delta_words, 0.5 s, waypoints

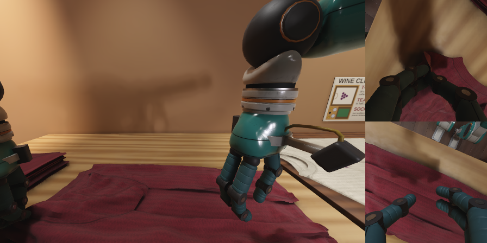R 111 172 163, 0 100 0, -90 0 -43, 30, tips 0 -24 145, 12 23 146, -12 23 147. L -319 228 182, 0 100 0, -53 0 85, 0, tips 0 7 146, 12 -4 148, -12 -3 147. Base. Head 0 14. Camera 289, 0 24 97, 100 0 0

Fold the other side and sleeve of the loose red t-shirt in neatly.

R close 1t500500500i500500500m500500500 L down 20 near 1 cw 1t500472482i500524487m500523487 B500500500 E500499
